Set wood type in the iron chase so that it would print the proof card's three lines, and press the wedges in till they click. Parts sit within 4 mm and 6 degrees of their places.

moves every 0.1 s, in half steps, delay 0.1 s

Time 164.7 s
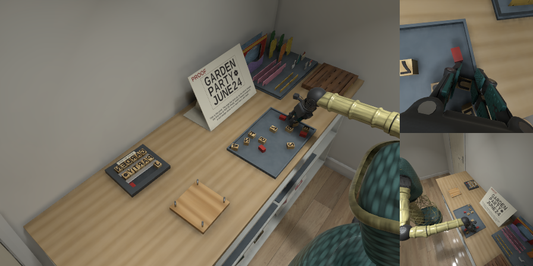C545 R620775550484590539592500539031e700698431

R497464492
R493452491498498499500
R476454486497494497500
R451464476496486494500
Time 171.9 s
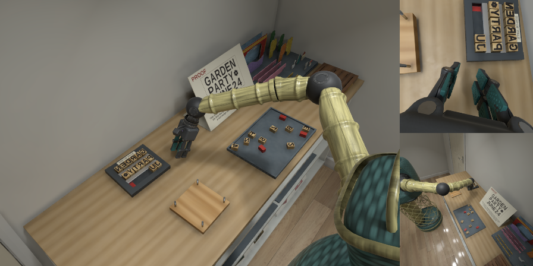C545 R481765484466593483455500589038e605666466

R625498555501536498500e611484491
R625500553501536498500e616492486
R625500553501536498500e615498482
R625500553502536501500e613502477
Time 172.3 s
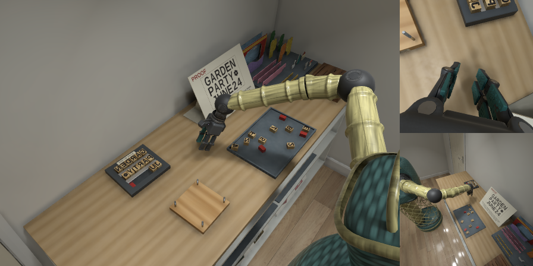C545 R505765495464593492477499597038e631662464

R623498552501536503500e613510472
R618500550499534502500e607520470
R609502546499530502500e596526470
R596506541499528502500
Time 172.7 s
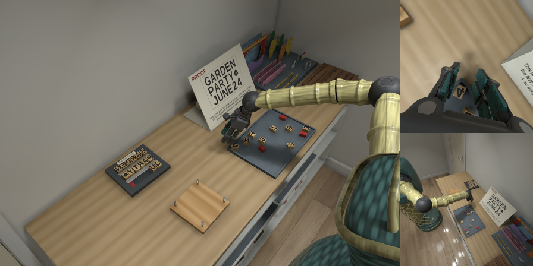C545 R535765507461592503507499600038e655665458

R583510536501524503500
R567512527501518503500
R552512521499514502500
R535510514500510500500
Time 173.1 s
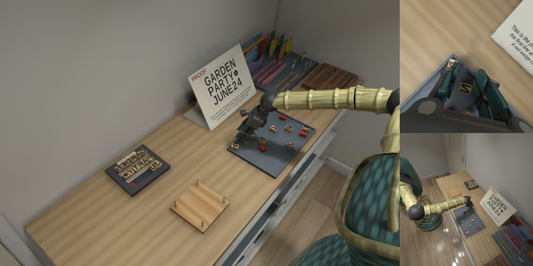C545 R552768514459591510523500597038e671671452

R522508511500508500500
R511504504
R506500500
hold
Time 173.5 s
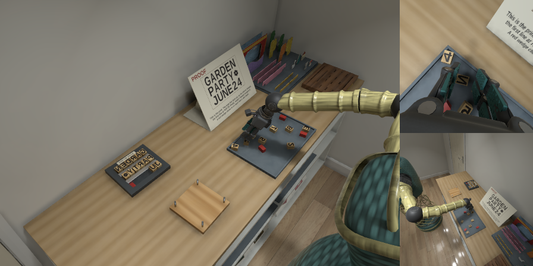C545 R557769516459591511528501596038e675673450

R498498499
hold
hold
hold
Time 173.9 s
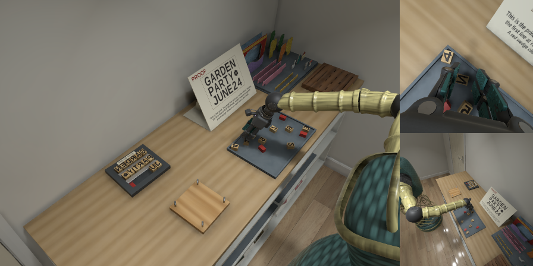C545 R557769516459591511528500596038e675673450

hold
hold
R499498497
R497498497
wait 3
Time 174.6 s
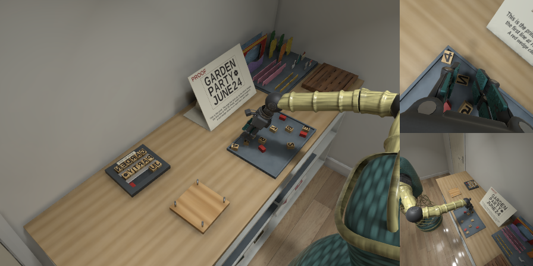C545 R556769516459591511528500596038e675673450

R495504496
R490510494502498501500
R489516496
R494518498
R499520497
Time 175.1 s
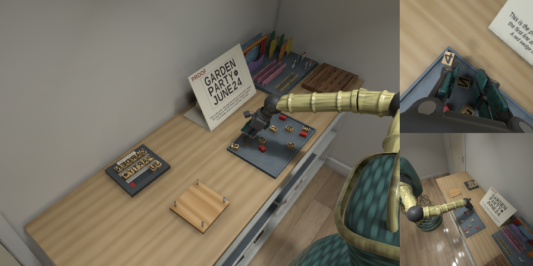C545 R555771516459590512527500596038e673672451

R501520498
R501514498
R500506500500500500485
R499502497
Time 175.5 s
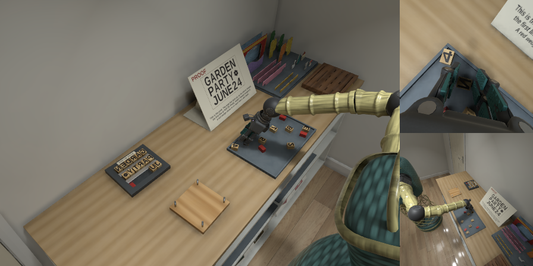C545 R555776515459590512527500596038e672673451

R499500497
hold
hold
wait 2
R498490499
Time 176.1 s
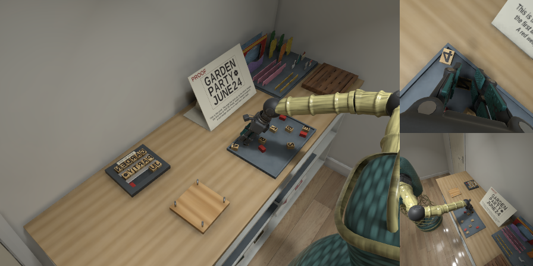C545 R555776515459590511527500596031e672673451

R498478499e510506496
R498460499
R497450497
R478450489501494498500
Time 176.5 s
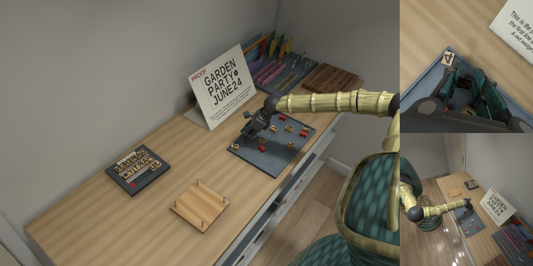C545 R555770515459590512527500596031e674673451

R454460479500488496500
R421476466500480496500
R394490453500474496500
R379496442500468494500e394466537
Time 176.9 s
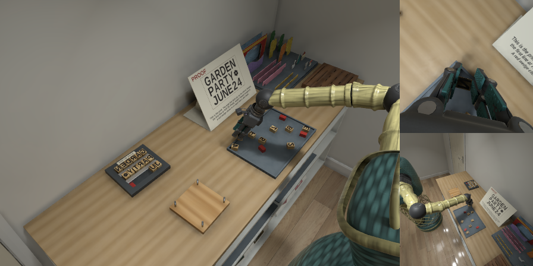C545 R546763512460591508518499598031e668668453

R371496439502466494500e389476535
R369498439501466496500e386484532
R371498439499466497500e386490527
R376500444498464499500e388498522
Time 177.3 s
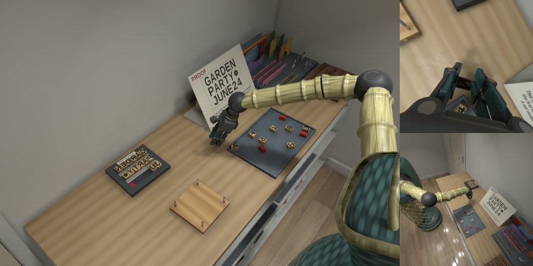C545 R515763498464593498491499600031e643661461

R379502447497464501500e387504517
R378500444497466501500e387510513
R374498443499466502500e387516508
R375496441499466504500e391520503
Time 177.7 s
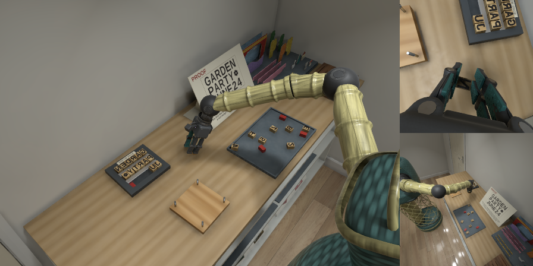C545 R488763486467593487464501593031e618661465

R379498442499466504500e389522498
R387500448499468504500e395526494
R396502454498470506500e404530492
R409506459498474506500e420532489
